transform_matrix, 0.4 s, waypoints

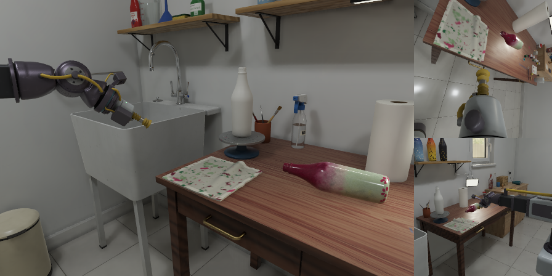R 229 767 215, 30 73 -61, 63 33 71, 40. Camera 766 403 366, -65 70 -29, 74 68 -3
matrix: -0.718 0.627 0.303 0.229 0.596 0.328 0.733 0.767 0.360 0.706 -0.610 0.215; gripper: 0.040

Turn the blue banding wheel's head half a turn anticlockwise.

matrix: -0.717 0.635 0.287 0.171 0.572 0.302 0.763 0.856 0.398 0.711 -0.580 0.203
